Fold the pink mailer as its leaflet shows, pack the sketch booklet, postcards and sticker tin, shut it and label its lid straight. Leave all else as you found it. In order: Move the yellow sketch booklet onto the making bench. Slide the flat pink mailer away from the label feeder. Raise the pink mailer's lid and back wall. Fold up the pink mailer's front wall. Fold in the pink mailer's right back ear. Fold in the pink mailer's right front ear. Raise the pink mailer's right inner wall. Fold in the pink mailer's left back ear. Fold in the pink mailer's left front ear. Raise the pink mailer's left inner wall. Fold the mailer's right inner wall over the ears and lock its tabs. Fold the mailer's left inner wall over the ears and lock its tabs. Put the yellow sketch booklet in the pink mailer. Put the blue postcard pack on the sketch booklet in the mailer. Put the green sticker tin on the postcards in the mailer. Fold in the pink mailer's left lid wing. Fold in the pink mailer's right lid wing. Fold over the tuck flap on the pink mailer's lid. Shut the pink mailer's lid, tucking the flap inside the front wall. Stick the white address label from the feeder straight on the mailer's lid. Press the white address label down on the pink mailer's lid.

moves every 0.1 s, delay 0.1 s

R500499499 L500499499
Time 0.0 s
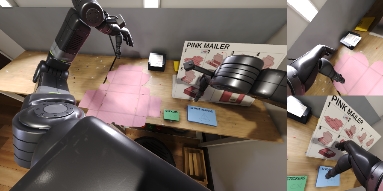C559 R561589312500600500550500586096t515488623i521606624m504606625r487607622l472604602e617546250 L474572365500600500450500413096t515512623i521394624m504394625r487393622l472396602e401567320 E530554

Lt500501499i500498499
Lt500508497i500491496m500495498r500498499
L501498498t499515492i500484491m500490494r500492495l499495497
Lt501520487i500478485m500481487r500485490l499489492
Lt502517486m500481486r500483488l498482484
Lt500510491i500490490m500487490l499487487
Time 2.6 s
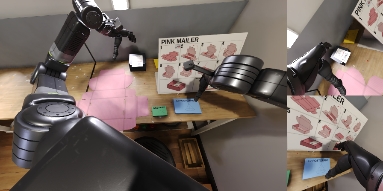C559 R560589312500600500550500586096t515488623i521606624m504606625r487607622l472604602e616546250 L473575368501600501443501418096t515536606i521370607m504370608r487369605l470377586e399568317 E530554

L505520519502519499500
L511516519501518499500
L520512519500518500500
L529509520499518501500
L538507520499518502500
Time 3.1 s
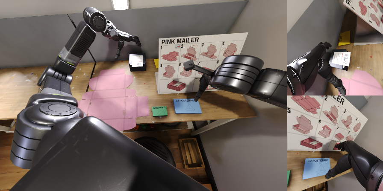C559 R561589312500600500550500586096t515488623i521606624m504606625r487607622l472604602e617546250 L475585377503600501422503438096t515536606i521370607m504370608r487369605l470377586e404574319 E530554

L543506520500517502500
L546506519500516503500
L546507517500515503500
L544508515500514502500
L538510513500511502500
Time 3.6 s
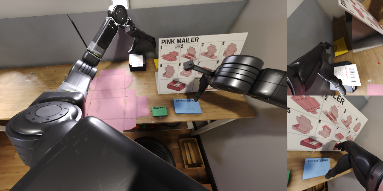C559 R560589312500600500550500586096t515488623i521606624m504606625r487607622l472604602e616546250 L497590389498600499406498467096t515536606i521370607m504370608r487369605l470377586e429575332 E530554

L533513512500509502500
L529516511500507502500
L526519509500506501500
L525521508500506501500
L520520506500504501500
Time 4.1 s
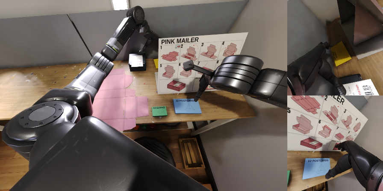C559 R560589312500600500550500586096t515488623i521606624m504606625r487607622l472604602e616546250 L514598395495600498402494483096t515536606i521370607m504370608r487369605l470377586e448572337 E530554

L515516504500503501500
L508509501
hold
L500498499
hold
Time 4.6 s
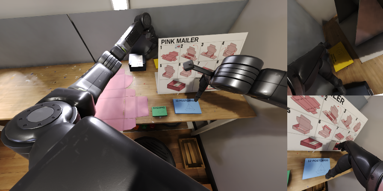C559 R560589312500600500550500586096t515488623i521606624m504606625r487607622l472604602e616546250 L520605397493600498401493488096t515536606i521370607m504370608r487369605l470377586e456572337 E530554

hold
hold
hold
L500497498
hold
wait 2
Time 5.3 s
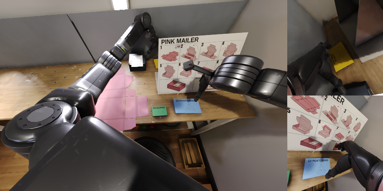C559 R560589312500600500550500586096t515488623i521606624m504606625r487607622l472604602e616546250 L520604397493600498401493488096t515536606i521370607m504370608r487369605l470377586e456572337 E530554

L507506499
L513514499500500501500
R500499499 L519520499
L520520499501500502500
L521518499502500502500
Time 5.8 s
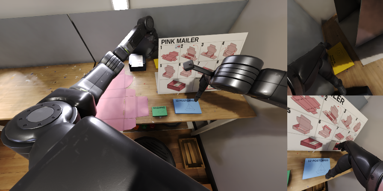C559 R560589312500600500550500586096t515488623i521606624m504606625r487607622l472604602e616546250 L524608397493600497401492488096t515536606i521370607m504370608r487369605l470377586e461572336 E530554

L520515499503500501500
L519513498504500501500
L517512498504500501500
L512512498503500501500
L507513499502500500500
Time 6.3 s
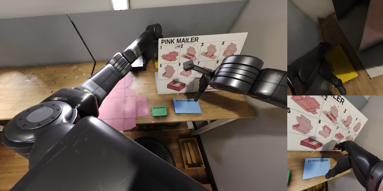C559 R560589312500600500550500586096t515488623i521606624m504606625r487607622l472604602e616546250 L534618397490599502401490487096t515536606i521370607m504370608r487369605l470377586e469573335 E530554

L503512499
L501510499
L498505499
L495502498
L493499498
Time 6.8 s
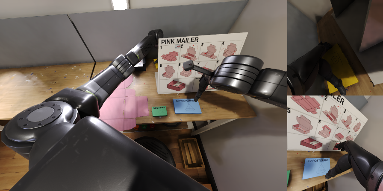C559 R560589312500600500550500586096t515488623i521606624m504606625r487607622l472604602e616546250 L536624397490599503401490487096t515536606i521370607m504370608r487369605l470377586e471575333 E530554

L492499497
hold
hold
L499498499
hold
hold
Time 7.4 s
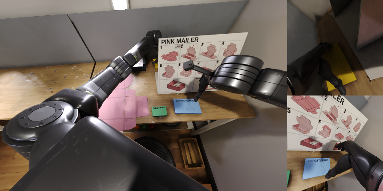C559 R560589312500600500550500586096t515488623i521606624m504606625r487607622l472604602e616546250 L534624397490599504401491487096t515536606i521370607m504370608r487369605l470377586e468576333 E530554

hold
L499501499501500498500
L499503499501500496500
L498504499501500494500
L499502499501500495500
L499502499501500496500
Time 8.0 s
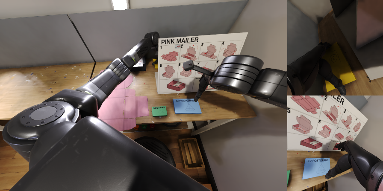C559 R560589312500600500550500586096t515488623i521606624m504606625r487607622l472604602e616546250 L534625397495600505401495487096t515536606i521370607m504370608r487369605l470377586e466579333 E530554

L500501499500501497500
L500500499500500498500
L500500499500500499500
hold
hold
hold
